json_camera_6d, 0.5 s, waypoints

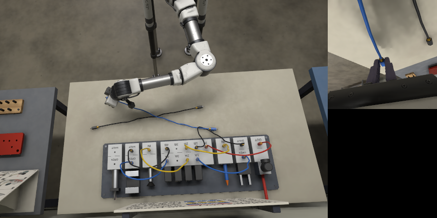R -265 -53 1135, -44 13 89, -35 89 -30, 14. Base. Camera 1110, -4 -33 -94
{"arm": {"position": [-0.265, -0.053, 1.135], "rotation": [0.826, 0.441, 0.350, -0.346, 0.888, -0.302], "gripper": 0.014}, "base": [0.000, 0.000, 0.000]}

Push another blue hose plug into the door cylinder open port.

{"arm": {"position": [-0.393, -0.054, 1.133], "rotation": [0.840, 0.451, 0.303, -0.365, 0.882, -0.300], "gripper": 0.000}, "base": [0.000, 0.000, 0.000]}
